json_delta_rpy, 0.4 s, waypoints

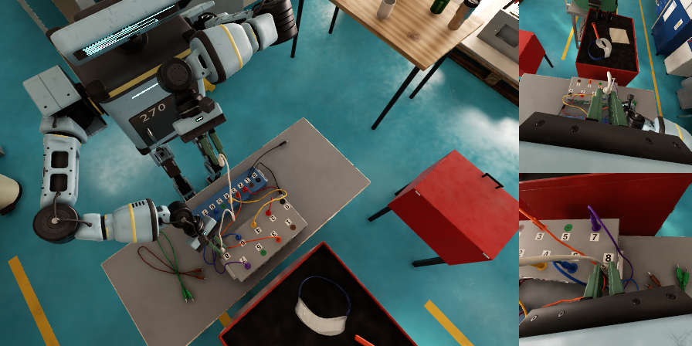R 556 -142 148, 67 18 -72, 28 -96 2, 11. L 444 -13 533, 74 -7 -67, -9 -100 0, 11. Base. Camera 734 -133 1149, -29 26 -92, 63 77 2

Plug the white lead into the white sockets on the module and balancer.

{"right": {"position": {"x": -0.8, "y": 0.0, "z": -1.9}, "rotation": {"roll": -0.1, "pitch": 0.7, "yaw": 0.0}, "grip": 0.00}, "left": {"position": {"x": 0.3, "y": 0.4, "z": 1.7}, "rotation": {"roll": 0.0, "pitch": -0.1, "yaw": -0.1}, "grip": 0.00}, "base": {"forward": -0.6, "left": 0.3, "turn_left": 0.0}}
